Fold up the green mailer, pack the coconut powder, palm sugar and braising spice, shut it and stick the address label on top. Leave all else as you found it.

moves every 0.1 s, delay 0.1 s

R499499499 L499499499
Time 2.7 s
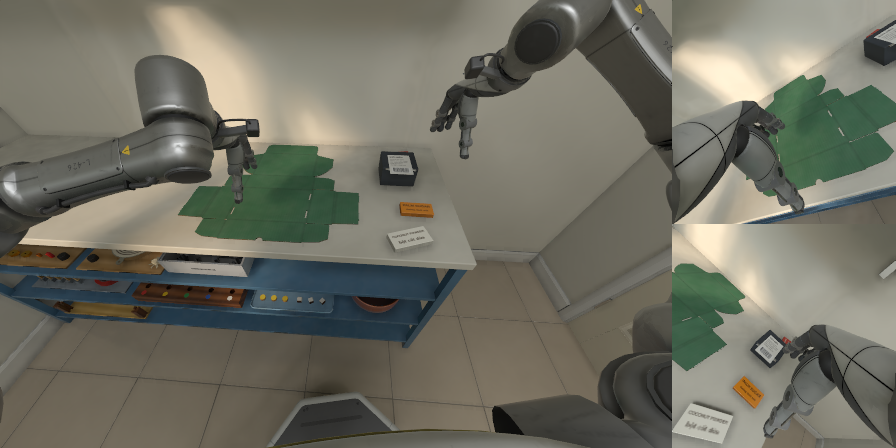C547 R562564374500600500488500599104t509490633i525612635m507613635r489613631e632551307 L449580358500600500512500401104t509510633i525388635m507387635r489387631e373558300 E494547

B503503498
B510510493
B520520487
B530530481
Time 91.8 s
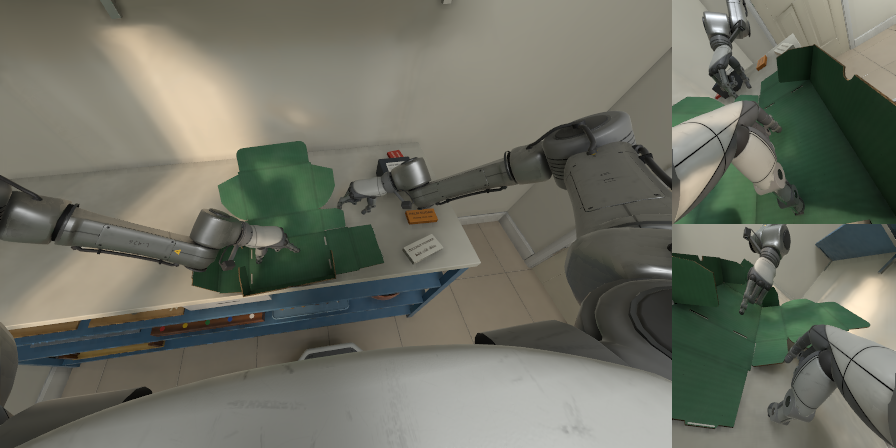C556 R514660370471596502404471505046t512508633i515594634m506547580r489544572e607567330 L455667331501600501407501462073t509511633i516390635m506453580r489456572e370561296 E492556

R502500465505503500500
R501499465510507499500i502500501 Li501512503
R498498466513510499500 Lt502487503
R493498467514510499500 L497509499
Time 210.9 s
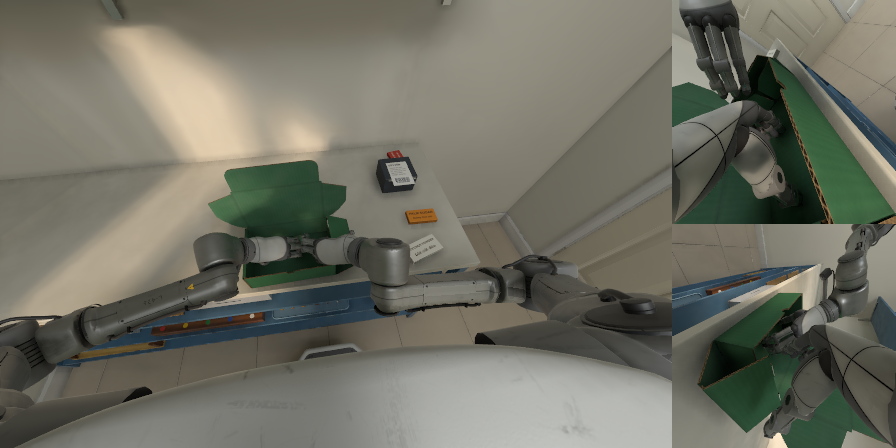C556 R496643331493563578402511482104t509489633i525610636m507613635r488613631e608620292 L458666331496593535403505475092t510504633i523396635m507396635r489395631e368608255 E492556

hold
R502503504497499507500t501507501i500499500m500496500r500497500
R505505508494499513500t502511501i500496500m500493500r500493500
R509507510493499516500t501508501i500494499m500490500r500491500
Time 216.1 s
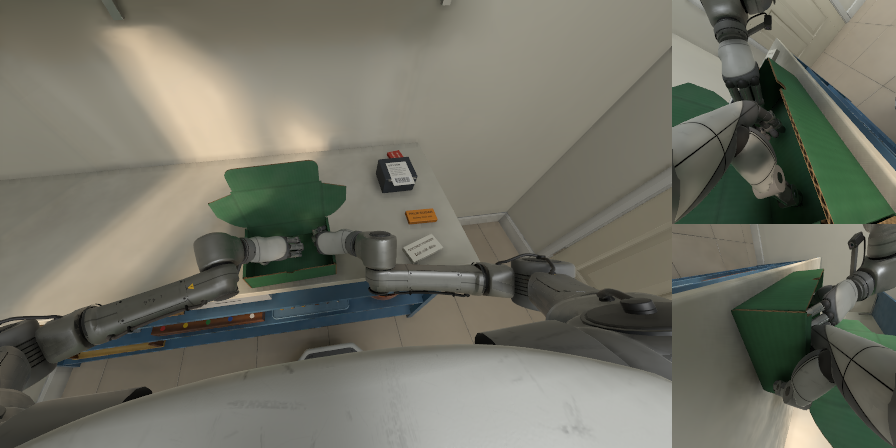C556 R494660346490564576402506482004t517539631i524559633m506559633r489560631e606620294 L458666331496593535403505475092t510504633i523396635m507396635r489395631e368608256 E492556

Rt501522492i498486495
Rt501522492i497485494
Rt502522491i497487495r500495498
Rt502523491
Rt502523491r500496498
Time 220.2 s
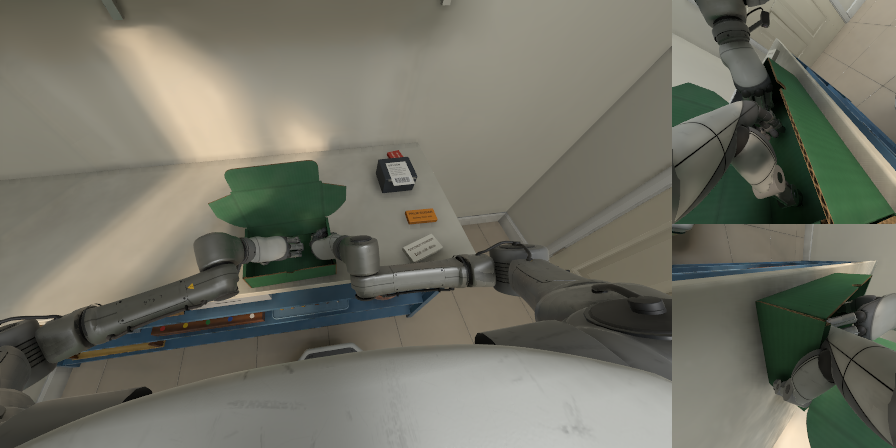C556 R495662346505554584409538481008t517540632i525567636m506561635r488555631e598620302 L458666331496593535403505475092t510504633i523396635m507396635r489395631e368608256 E492556

R503515502508505495500t500505499e490513490
R503515502t500505499e490514488
R503515502508506496500e490515486
Re490516486
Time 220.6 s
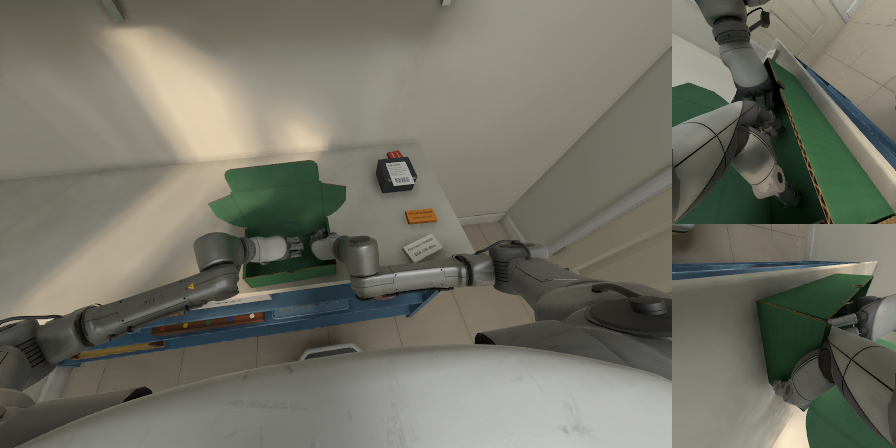C556 R494663346505554584410539481008t517539632i525567636m506561635r488555631e598619303 L458667331496593535403505475092t510504633i523396635m507396635r489395631e368608256 E492556

hold
hold
hold
R504512503506506497500t500503500i499494499m500499500
R505509503504506498500t500499500i500499500m500499500
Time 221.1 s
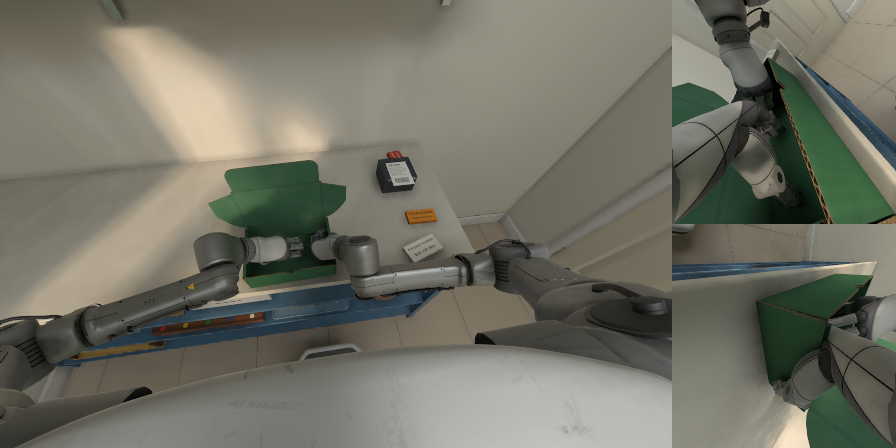C556 R494663346505554584410539481008t517539632i525566636m506561635r488555631e598619303 L458667331496593535403505475092t510504633i523396635m507396635r489395631e368608256 E492556

R506506504503506498500i500501500m500501500r500501500
R506503504501505498500r500501500
R506500504499504499500t500499500i500499499m500500499r500501500
R506497504498503500500i500499499m500500499r500501500
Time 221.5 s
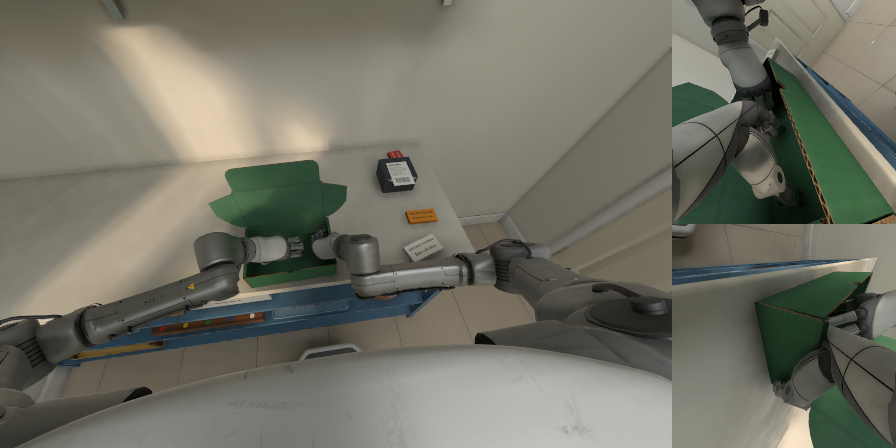C556 R496663346507556582409538482013t517538632i525571637m506564635r488557631e599619303 L458666331495593535403505475091t510503633i523395635m507396635r489395631e368608256 E492556

R506498504498502500500t499494500i500501499m500503499r500505500
R504498503500502501500t499496501i500499498
R499493500499501507500t499493501i499500498m500506499r500509500
R495487497497501513500t499494501m500506499r501511499
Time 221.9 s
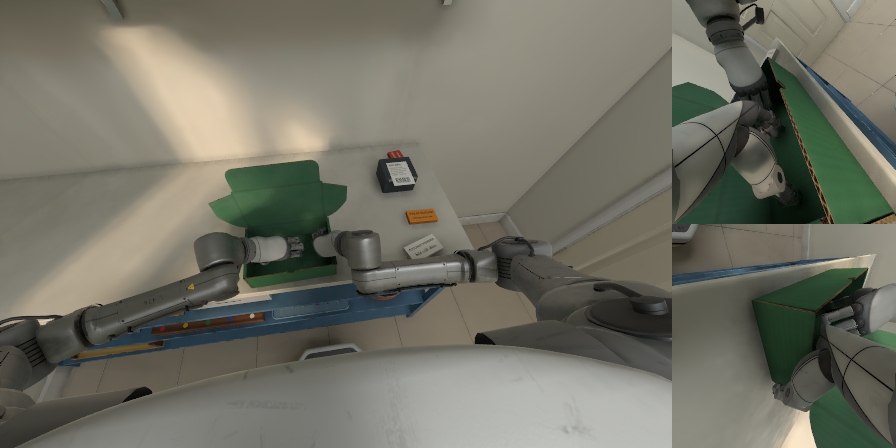C556 R497662346508559580409537483023t516534632i525576637m506570635r488563631e599618303 L458666330495594535403505475091t510503633i523395635m507396635r489395631e369608255 E492556

R496485496491502511500t499495501i499499499m500505500r501511499
R498486497485504505500t500498501i500498499m500501501r500505500
R499485497481504501500i500497499
R500485496481504500500
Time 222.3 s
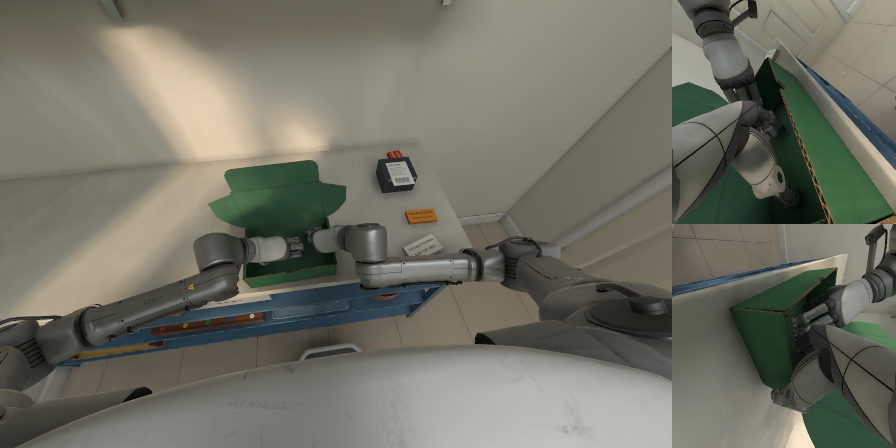C556 R495656345503569573404523482032t515528634i524576635m506575635r489575631e601616303 L458666331496593535403505475092t510504633i523396635m507396635r489395631e368608255 E492556

R501485495481504499500i500497500
R502485496480504499500
R502485496480504499500i500497500
R502485495480504499500
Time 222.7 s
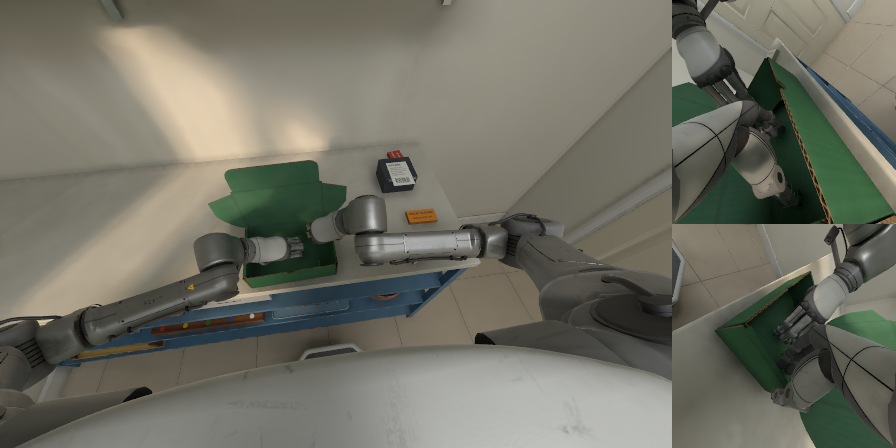C556 R495651342507586551403519482030t515528634i525574635m506574635r488575631e601607313 L458666330496594535403505475092t510504633i523396635m507396635r489395631e368608255 E492556

R503486495480503499500
R503487495480503498500t500501500m500498500r500499500
R503487495481503498500t501504500i500497500m500495500r500495500
R503489495482503499500i500497501
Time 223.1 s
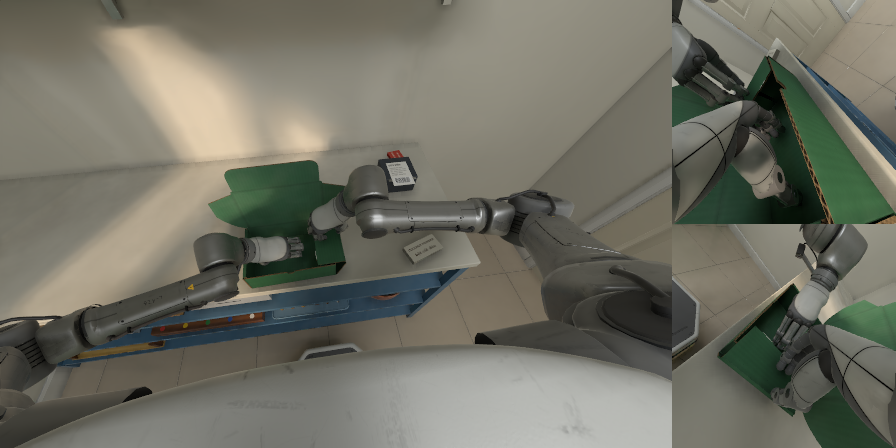C556 R496645339511596525403516482029t515528634i525572635m506574635r488574631e600598320 L458666330496594535403505475092t510504633i523396635m507396635r489395631e368608255 E492556

R502493497488502499500t501504500m500495500r500495500
R500498499t500503500i500496500m500495500r500495500
R499501500t500503501i500494500m500495500r500495500
R499502500t500503501m500495500r500495500
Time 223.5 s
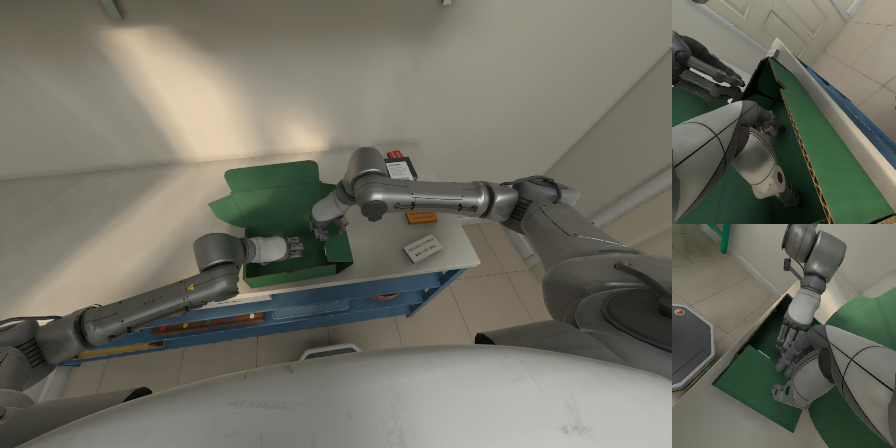C556 R497642337513599508403514482019t516533634i525568636m506567635r488568631e600594323 L458666330496594535403505475092t510504633i523396635m507396635r489395631e368608255 E492556

R499502500t501504500i500495500m500495500r500495500
Rt501506500i500494500m500495500r500495500
R499501499t501506500i500494500m500495500r500495500
R499501499t501505500i500494500m500495500r500495500
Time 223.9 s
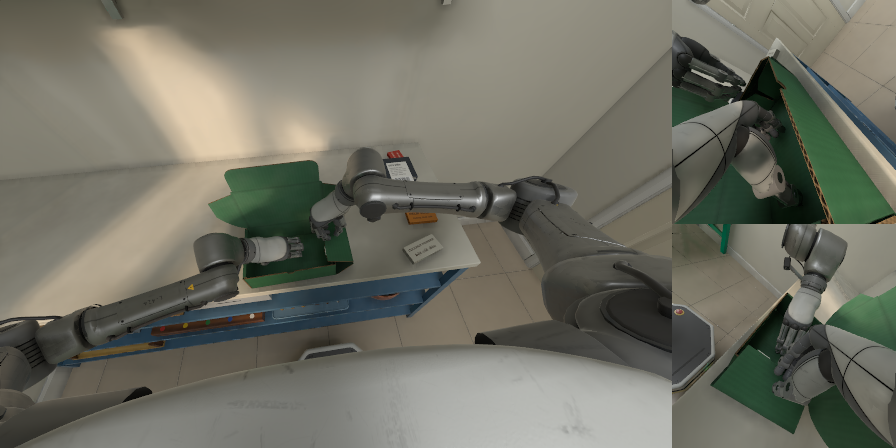C556 R497643337513599508403514482007t516538635i525561636m506561635r488561631e599594323 L458666330496594535403505475092t510504633i523396635m507396635r489395631e368608255 E492556

Rt501506500m500496500r500496500
Rt500504499i500497499m500499499
Rt501513496i499492497m500496498
Rt503523490i497487494m500493497r500499500
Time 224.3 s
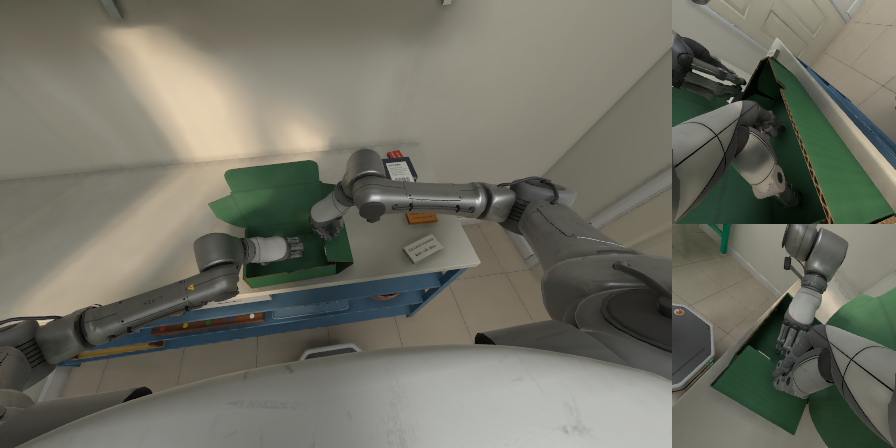C556 R496643337513599508403514482000t517544635i525556636m506556635r488556631e599595323 L458666330496594535403505475092t510504633i523396635m507396635r489395631e368608255 E492556

R500499500501500501500t503525488i496485493m500493497r500500501
R499495502507499502500t499506497i499501500m501509502r500514503
R499490504514498504500t495470504i503532504m501538505r500534504
R498487505518498504500t491448502i504548501m501552503r500546501
